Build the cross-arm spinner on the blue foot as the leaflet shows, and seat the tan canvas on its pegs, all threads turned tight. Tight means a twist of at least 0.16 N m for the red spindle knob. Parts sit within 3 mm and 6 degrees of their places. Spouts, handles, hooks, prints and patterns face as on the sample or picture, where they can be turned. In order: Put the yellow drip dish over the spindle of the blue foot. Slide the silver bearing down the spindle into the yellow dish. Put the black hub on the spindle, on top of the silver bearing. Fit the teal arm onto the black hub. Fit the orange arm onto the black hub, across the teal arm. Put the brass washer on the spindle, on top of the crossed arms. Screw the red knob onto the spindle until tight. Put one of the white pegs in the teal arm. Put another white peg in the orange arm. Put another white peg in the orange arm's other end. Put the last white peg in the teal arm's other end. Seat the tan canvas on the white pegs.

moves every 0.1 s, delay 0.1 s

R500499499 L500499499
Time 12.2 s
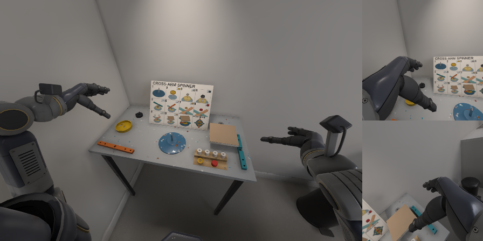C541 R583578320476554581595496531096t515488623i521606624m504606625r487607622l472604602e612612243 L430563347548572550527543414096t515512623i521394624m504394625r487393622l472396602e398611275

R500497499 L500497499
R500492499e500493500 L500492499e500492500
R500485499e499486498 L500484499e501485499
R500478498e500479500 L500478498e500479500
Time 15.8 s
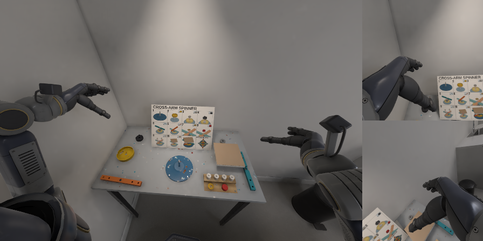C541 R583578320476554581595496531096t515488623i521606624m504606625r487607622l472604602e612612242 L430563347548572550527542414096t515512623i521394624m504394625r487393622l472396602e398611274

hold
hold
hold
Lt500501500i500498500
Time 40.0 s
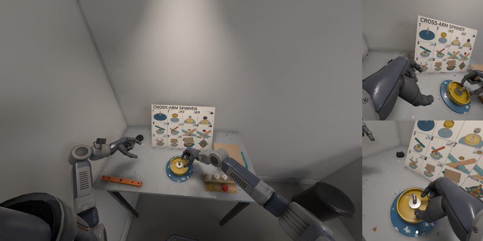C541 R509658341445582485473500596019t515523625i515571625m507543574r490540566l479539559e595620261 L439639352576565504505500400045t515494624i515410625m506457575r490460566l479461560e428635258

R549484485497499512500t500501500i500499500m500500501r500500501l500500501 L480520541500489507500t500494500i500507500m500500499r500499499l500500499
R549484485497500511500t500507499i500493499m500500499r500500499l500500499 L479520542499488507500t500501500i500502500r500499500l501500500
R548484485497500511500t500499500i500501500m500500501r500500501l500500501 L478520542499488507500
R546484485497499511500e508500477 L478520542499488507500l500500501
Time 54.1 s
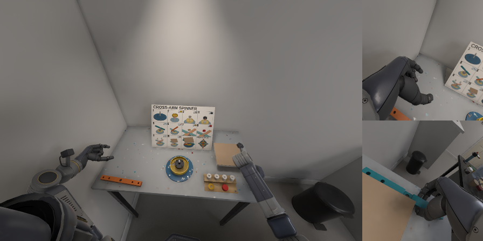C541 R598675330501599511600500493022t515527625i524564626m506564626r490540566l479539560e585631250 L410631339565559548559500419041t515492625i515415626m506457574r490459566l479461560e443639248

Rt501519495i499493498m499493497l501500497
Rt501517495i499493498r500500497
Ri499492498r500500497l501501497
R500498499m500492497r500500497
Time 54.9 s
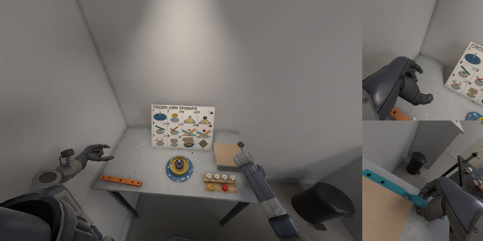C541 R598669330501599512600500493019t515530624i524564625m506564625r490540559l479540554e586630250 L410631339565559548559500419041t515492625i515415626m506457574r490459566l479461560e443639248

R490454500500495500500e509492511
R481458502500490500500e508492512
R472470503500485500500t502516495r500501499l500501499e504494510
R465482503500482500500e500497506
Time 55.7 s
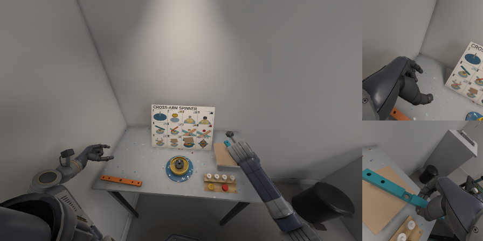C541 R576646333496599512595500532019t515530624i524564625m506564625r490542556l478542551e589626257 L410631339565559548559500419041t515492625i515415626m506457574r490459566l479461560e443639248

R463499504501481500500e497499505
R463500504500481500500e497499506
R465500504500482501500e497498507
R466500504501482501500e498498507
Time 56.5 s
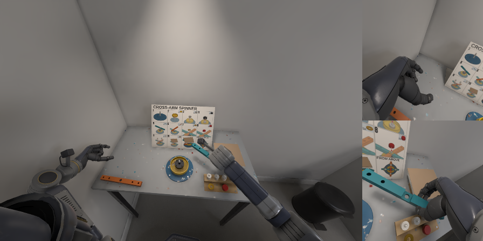C541 R544647337490599508564500577019t515530624i524564625m506564625r490543556l478542551e586625263 L410631339565559548559500419041t515492625i515415626m506457574r490459566l479461560e443639248

R468502503501483501500
R469502504500484500500
R470503504500484500500
R470503503500485501500
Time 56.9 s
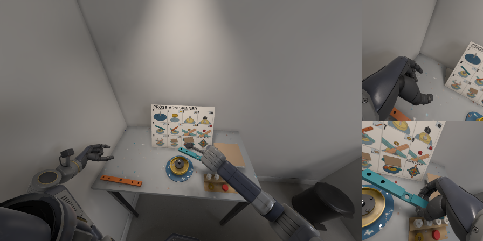C541 R529648339488599506542500591019t515530624i524564625m506564625r490543556l478542551e584623268 L410631339565559548559500419041t515492625i515415626m506457574r490459566l479461560e443639248

R471503503500485501500e497494511
R472503503501485501500e497493512
R473503503501486501500
R475503502500487501500
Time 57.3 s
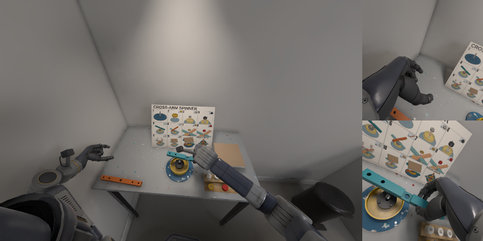C541 R516650341487599503520500598019t515530624i524564625m506564625r490543556l478542551e582620273 L410631339565559548559500419041t515492625i515415626m506457574r490459566l479461560e443639248

R481502502500490500500
R488502500500494500500
R494501499501497501500
hold
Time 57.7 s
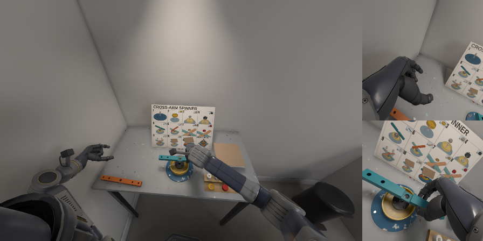C541 R509651342487599501507500600019t515530624i524564625m506564625r490543556l478542551e580619276 L410631339565559548559500419041t515492625i515415626m506457574r490459566l479461560e443639248

R501499499
hold
hold
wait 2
R502500499
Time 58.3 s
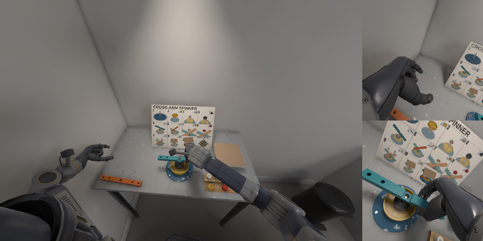C541 R508651342486599501506500600019t515530624i524564625m506564625r490543556l478542551e580620275 L410631339565559548559500419041t515492625i515415626m506457574r490459566l479461560e443639248

hold
hold
hold
R500500499
R499500500500499499500
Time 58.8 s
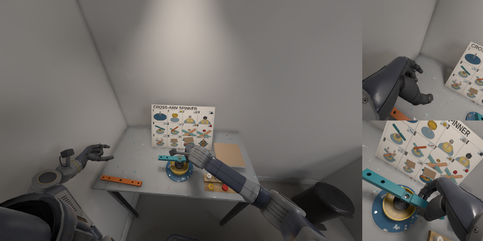C541 R509651342486599501506500600019t515530624i524564625m506564625r490543556l478542551e580620275 L410631339565559548559500419041t515492625i515415626m506457574r490459566l479461560e443639248

R499502500
R499504500501500499500
R500506499501500499500
R500507498
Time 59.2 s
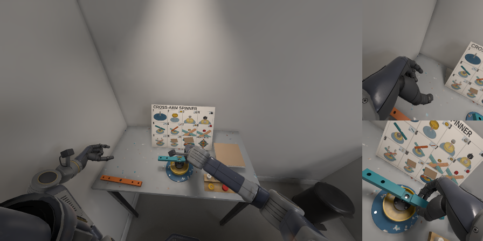C541 R508653342488599502506499600019t515530624i524564625m506564625r490543556l478542551e580620275 L410631339565559548559500419041t515492625i515415626m506457574r490459566l479461560e443639248

R501506497
R501505497
R501504498
R501503499
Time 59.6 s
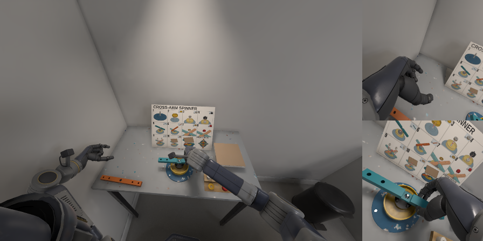C541 R508656342488599502505499600019t515530624i524564625m506564625r490543556l478542551e580621274 L410631339565559548559500419041t515492625i515415626m506457574r490459566l479461560e443639248

R501502501e502497502
R501501502
R501501500
R501501498
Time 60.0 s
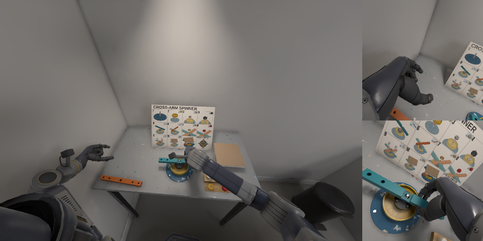C541 R508657342488599502506499600019t515530624i524564625m506564625r490543556l478542551e580621274 L410631339565559548559500419041t515492625i515415626m506457574r490459566l479461560e443639248

R501502498
R500503499
R500503498
R500503498t501515495i499491497
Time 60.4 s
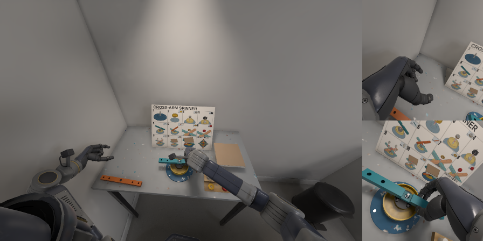C541 R508658342488599502506499600019t515530624i524564625m506564625r490543556l478542551e580621274 L410631339565559548559500419041t515492625i515415626m506457574r490459566l479461560e443639248

R500502499
R500501501
R500501500
R501501498
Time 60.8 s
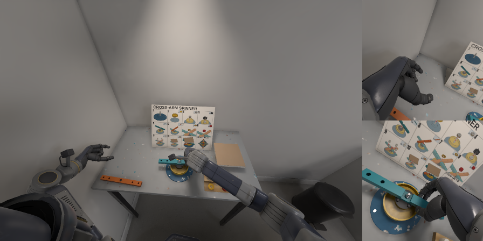C541 R508659343488599502506499600019t515530624i524564625m506564625r490543556l478542551e580621274 L410631339565559548559500419041t515492625i515415626m506457574r490459566l479461560e443639248

R501501497
R501502499
R500503499
R500502499
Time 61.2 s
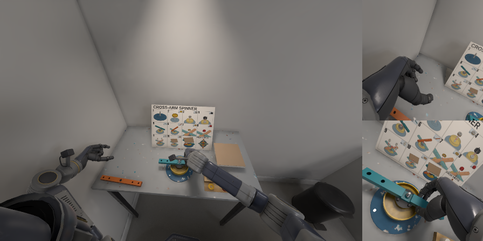C541 R508661342488599502506499600019t515530624i524564625m506564625r490543556l478542551e580622273 L410631339565559548559500419041t515492625i515415626m506457574r490459566l479461560e443639248

R501501499
hold
hold
hold
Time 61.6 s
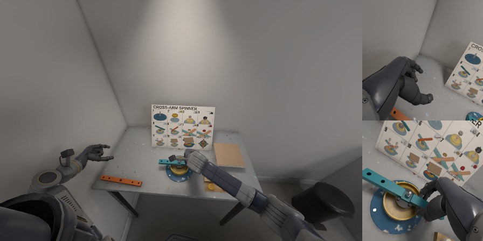C541 R508661342488599502506499600019t515530624i524564625m506564625r490543556l478542551e580622273 L410631339565559548559500419041t515492625i515415626m506457574r490459566l479461560e443639248

Rt500508498i499496499m500496499
R500498499t499500500i500499500m500499500
Rt500499500i500502500m500502500
Rt500498500i500503500m500503500
Rt500498500m500503500
hold
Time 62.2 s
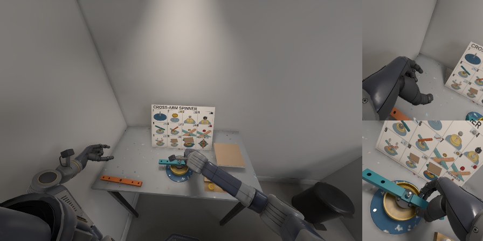C541 R508661342488599502506499600025t515527624i524567625m506567625r490543556l478542551e579622273 L410631339565559548559500419041t515492625i515415626m506457574r490459566l479461560e443639248

Ri500501500m500502500r500499504l501498502
Rt500499500i500501500l501498503
Ri500501500r500498507l500498506
R501493499r500500504l500499505
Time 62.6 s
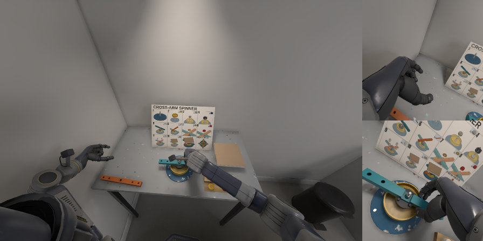C541 R508661342488599502506499600028t515526624i524568625m506569625r490541561l478539555e579622273 L410631339565559548559500419041t515492625i515415626m506457574r490459566l479461560e443639248

R501484499r500501503
R493477496r500500502l501500502
R482475493500500501500l501500502e490490518
R469475490500501501500e482489523 L500499499
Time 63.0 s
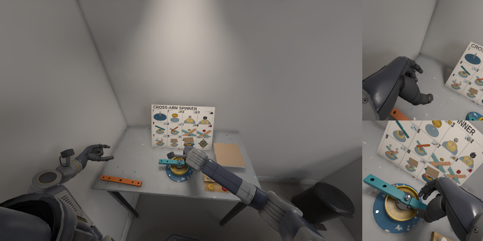C541 R504652341487599502506499600028t515526624i524568625m506569625r490541564l479539559e578619277 L410631339565559548559500419041t515492625i515415626m506457574r490459566l479461560e443639248

R459478488500502501500r500499501e472489524
R453483486500502502500e465489522
R452487486r500499501
R452490486500501501500
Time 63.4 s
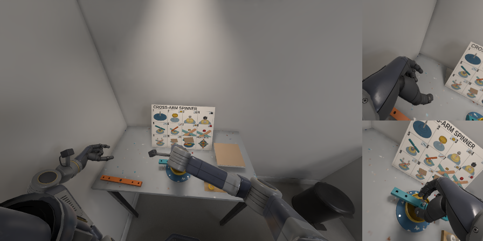C541 R485644336485599502508499600028t515526624i524568625m506569625r490540565l479539560e564615287 L410631339565559548559500419041t515492625i515415626m506457574r490459566l479461560e443639248

R452493486500502502500
R452498485500502502500e459489508
R451503485500502502500e459489505
R452508486500502502500e458491500
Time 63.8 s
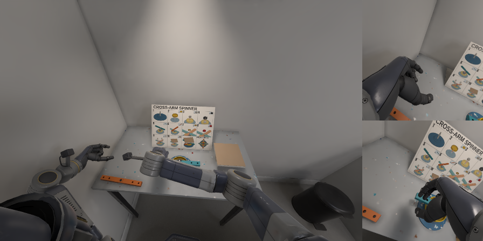C541 R463644330483599502511500599028t515526624i524568625m506569625r490540566l479539560e545610290 L410631339565559548559500419041t515492625i515415626m506457574r490459566l479461560e443639248

R453513486500501502500e459492495
R455516486501501502500e460492492
R457520486501502502500
R461521488500502502500
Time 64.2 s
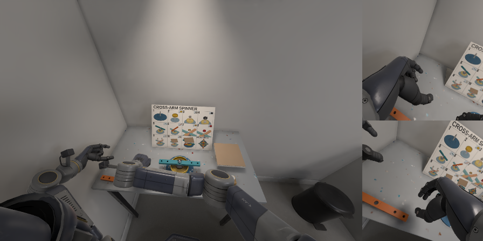C541 R442651324481598503514500599028t515526624i524568625m506569625r490540566l479539560e526606287 L410631339565559548559500419041t515492625i515415626m506457574r490459566l479461560e443639248

R466520490500501502500
R475516492
R484511495
R492506497
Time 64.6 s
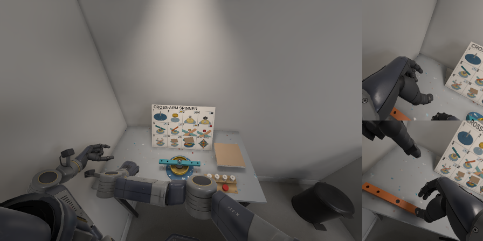C541 R430659321480598503515500599028t515526624i524568625m506569625r490540566l479539560e515604281 L410631339565559548559500419041t515492625i515415626m506457574r490459566l479461560e444639248

hold
hold
hold
hold
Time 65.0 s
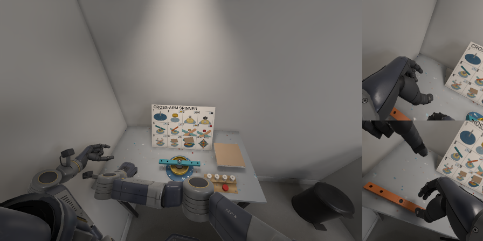C541 R429659321480598503515500599028t515526624i524568625m506569625r490540566l479539560e514604280 L410631339565559548559500419041t515492625i515415626m506457574r490459566l479461560e443639248

hold
hold
L502499498
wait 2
R500501499
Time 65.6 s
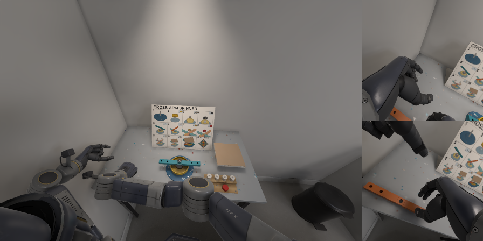C541 R429659321480598503515500599028t515526624i524568625m506569625r490540566l479539560e514604280 L410631339565559548559500419041t515492625i515415626m506457574r490459566l479461560e444639248

R499508499
R498517499
R497525500
R497529500
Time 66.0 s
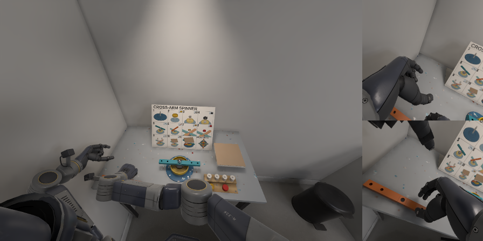C541 R428666321480598503515500599028t515526624i524568625m506569625r490540566l479539560e511604278 L410631339565559548559500419041t515492625i515415626m506457574r490459566l479461560e444639248

R498524500
R499516499t500504500i500496500m500496500
R500508499i500495500m500495500
R501503499t500504500i500495500m500495500
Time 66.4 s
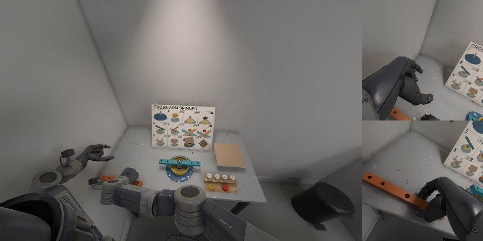C541 R427675321480598503515500599023t515528624i524565625m506566625r490540566l479539560e508605274 L410631339565559548559500419041t515492625i515415626m506457574r490459566l479461560e444639248

R501500499500501501500t500499500i500499500m500495500
Rt500505499i499497499m500498499l500500499 L501499499
Rt501513497i499495499m500496498r500500497l500500498
Rt502519495i499492498m499494497l501500497
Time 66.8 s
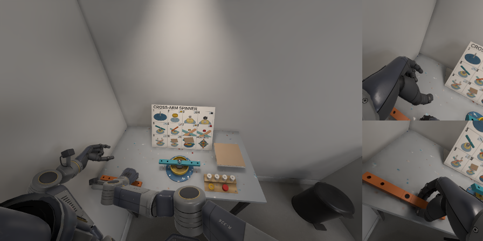C541 R427675321479598503516500599020t515528624i523564625m507564625r490540565l479539559e507605274 L410631339565559548559500419041t515492625i515415626m506457574r490459566l479461560e444639248

Rt502517495r500500497
Rt502517495i499490497m499491497r500500497l501501497
R501498499
R501492499r500500497l500500498
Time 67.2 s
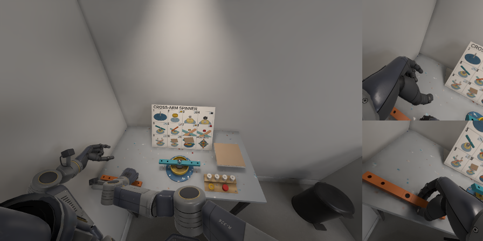C541 R427675321479598503516500599019t515530624i524564625m506564625r490540561l479540555e508605274 L410631339565559548559500419041t515492625i515415626m506457574r490459566l479461560e444639248

R503485499t501517495r500501497l500500498
R510485498
R517486497m500492497r500501498l500501498e522506515
R514479498500499500500
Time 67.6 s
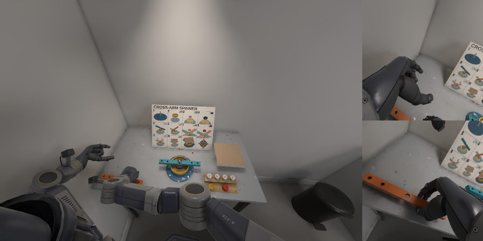C541 R431669321479598503516500599019t515530624i524563625m506564625r490541558l479540553e514607278 L410631339565559548559500419041t515492625i515415626m506457574r490459566l479461560e444639248

R509471500500497500500
R513469505500492500500r500501499l500501499
R521470509500486500500
R527473511500482500500
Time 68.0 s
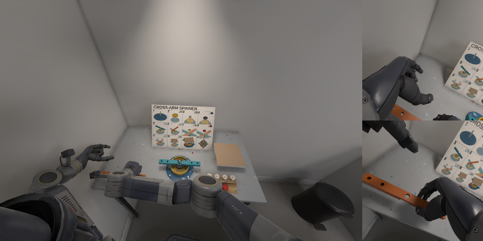C541 R437656323479598501503500600019t515530624i524563625m506564625r490542557l478541552e526608285 L410631339566559548559500419041t515492625i515415626m506457574r490459566l479461560e444639248

R529474513500481501500r499501499l500501499e543503517
R528478512500481501500e541500514
R527480512500481500500
R527484512500481500500
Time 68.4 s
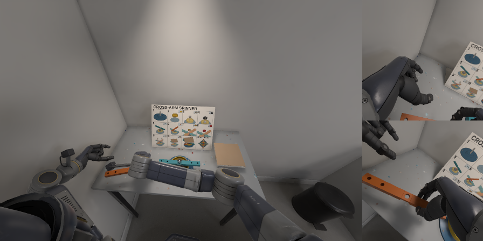C541 R449646329479598495474500597019t515530624i524563625m506564625r490542556l478542551e543609291 L410631339565559548559500419041t515492625i515415626m506457574r490459566l479461560e443639248

R527488512500481501500
R527491512500481501500
R527493512500481500500
R527495512500481500500
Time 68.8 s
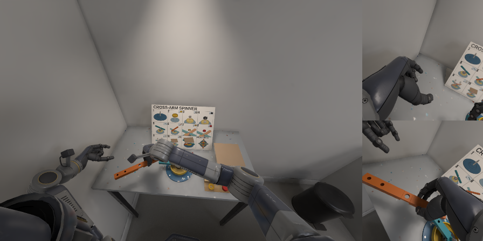C541 R459643334480597489451500587019t515530624i524563625m506564625r489542556l478542551e555609292 L410631339565559548559500419041t515492625i515415626m506457574r490459566l479461560e443639248

R527498512499481501500
R527500512499481501500
R527502512500481500500
R526503511500482500500e512493503
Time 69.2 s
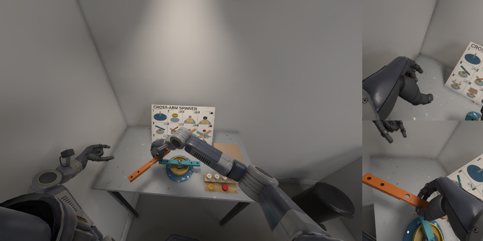C541 R471642339484597483428500570019t515530624i524563625m506564625r489542556l478542551e565608292 L410631339565559548559500419041t515492625i515415626m506457574r490459566l479461560e443639248

R525504511500483500500
R524505511500483500500
R523506510500483500500
R523507509500484500500
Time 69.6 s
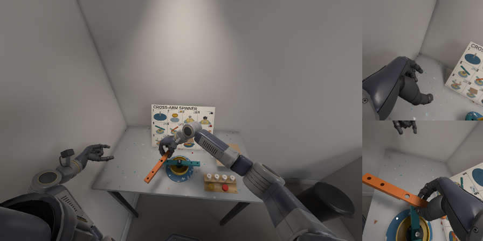C541 R483645345489597479411500546019t515530624i524563625m506564625r489542556l478542551e568605293 L410631339565559548559500419041t515492625i515415626m506457574r490459566l479461560e443639248

R523507509500484500500
R522507509500484500500
R521508509500485500500
R520508508500486500500
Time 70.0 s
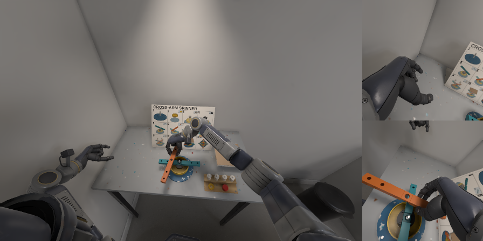C541 R492649350494597477403500524019t515530624i524563625m506564625r489542556l478542551e566602296 L410631339565559548559500419041t515492625i515415626m506457574r490459566l479461560e443639248

R519508507500487500500
R515506505500489500500
R510503503500493500500
R505501501500497500500
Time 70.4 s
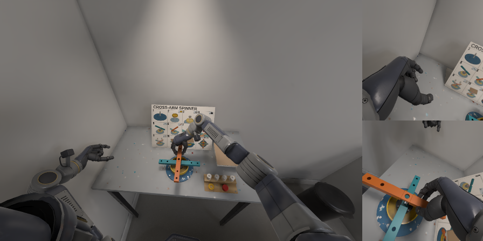C541 R499652352498597476400500508019t515530624i524563625m506564625r489542556l478542551e561598298 L410631338565559548559500419041t515492625i515415626m506457574r490459566l479461560e443639248

hold
hold
R500500500501500499500
R499502501
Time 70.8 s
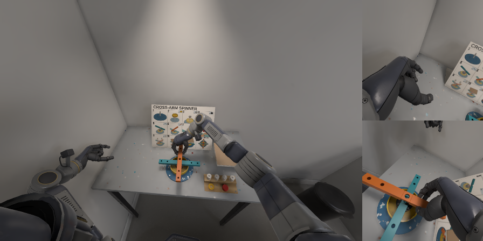C541 R499652353499597476400500507019t515530624i524563625m506564625r489542556l478542551e561597299 L410631338565559548559500419041t515492625i515415626m506457574r490459566l479461560e443639248

R499506500
R500509499
R500509498
R501507498
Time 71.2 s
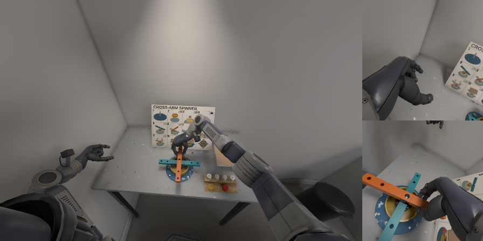C541 R498656353499597476400501507019t515530624i524563625m506564625r489542556l478542551e559598299 L410631338565559548559500419041t515492625i515415626m506457574r490459566l479461560e443639248

R501504498
hold
R501499499
hold
hold
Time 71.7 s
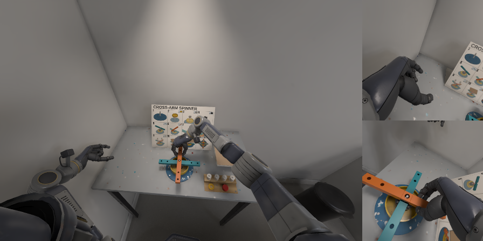C541 R499657353499597476400501507019t515530624i524563625m506564625r489542556l478542551e558598298 L410631338565559548559500419041t515492625i515415626m506457574r490459566l479461560e443639248

R501500499500499500500
R502501499
R502502499
R501502499
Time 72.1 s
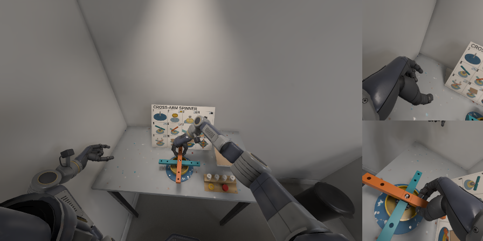C541 R499658354499597476400501506019t515530624i524563625m506564625r489542556l478542551e557598299 L410631338565559548559500419041t515492625i515415626m506457574r490459566l479461560e443639248

R499502498t503517495r500501500
R498501498501500501500
R501502498
R503502499
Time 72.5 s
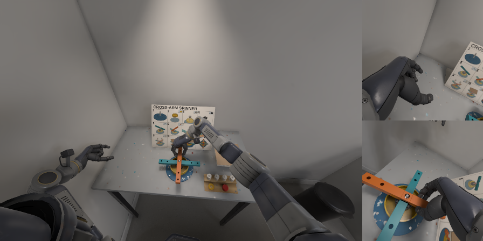C541 R498659354499597477400500506019t515529624i524563625m506564625r490543556l478542551e557598298 L410631338565559548559500419041t515492625i515415626m506457574r490459566l479461560e443639248

R502501498
R500500498
R499500498
hold
